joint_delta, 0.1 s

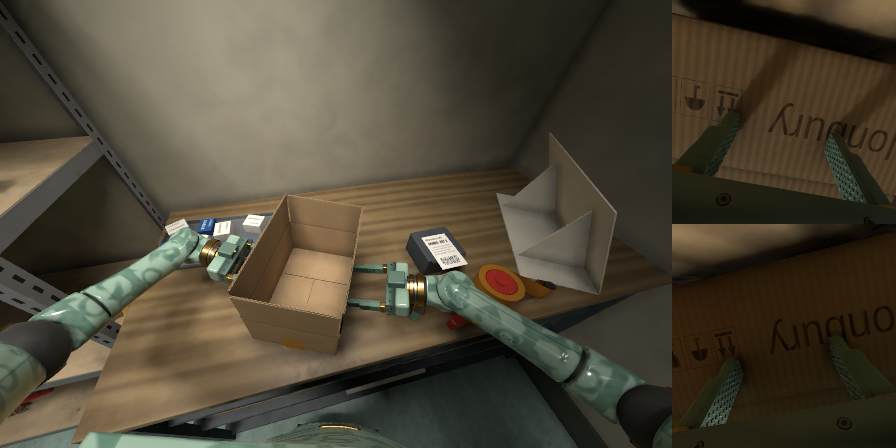R joints 28 40 -54 100 131 -40 106, 406 -28 95, 15 97 -21, -99 15 -1, 81. L joints 37 44 -46 70 165 -97 106, 436 194 101, -14 -97 -19, 99 -15 1, 81. Torso joints 398. Base. Head 3 45. Camera 128 5 577, 71 4 -71, 5 -100 0

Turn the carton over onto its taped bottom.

R500491496495497500496499 L490493510502487512499499 B500500500
